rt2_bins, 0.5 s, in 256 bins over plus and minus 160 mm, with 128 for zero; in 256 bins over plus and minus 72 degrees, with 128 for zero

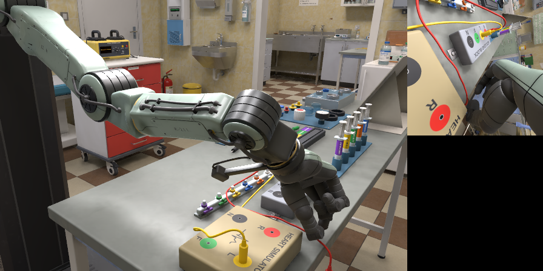R 866 184 23, 53 3 -84, -19 98 -9, 6, tips 22 39 129, 24 74 130, 8 52 89, -13 48 80. Base. Camera 1053 -318 375, -66 68 -33, 72 70 1

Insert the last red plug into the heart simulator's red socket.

0 128 128 114 128 128 128 243 128 128 128 128 128 128 128 128 128 128 128 128 128 128 128
